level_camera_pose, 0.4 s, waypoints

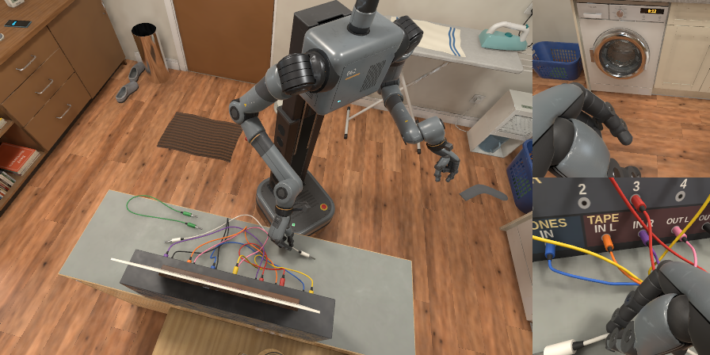R 133 1031 342, 45 85 -28, -70 14 -70, 0, tips 18 39 125, 24 52 125, 6 45 63, -14 43 56. L 727 909 579, -1 83 -56, -97 -14 -19, 12, tips 17 -27 123, 25 -66 125, 6 -44 75, -13 -40 67. Base. Camera 1076, 4 85 52, 100 -5 0
R533758335545585472430514430000t500500500i500500500m500500500r500500500 L682727395499583444403486481012t500500500i500500500m500500500r500500500 B500500500

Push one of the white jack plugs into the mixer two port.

R529764338545585472430514430000t501514495i499486494 Lt500501500m500500499
